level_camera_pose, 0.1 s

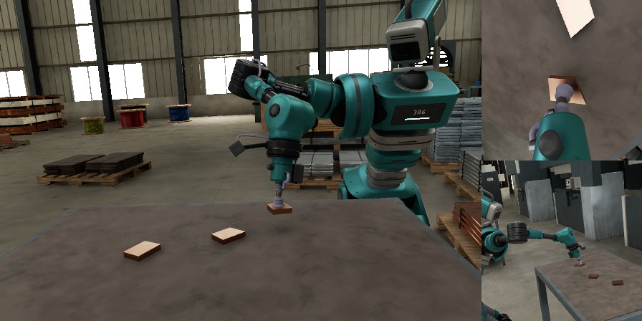R 56 231 644, -16 95 -29, -44 19 88, 0. Camera 1127, -1 20 98, 100 5 0
R514558411484595471456519588000

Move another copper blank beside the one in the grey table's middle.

R514557411484594471456519588000
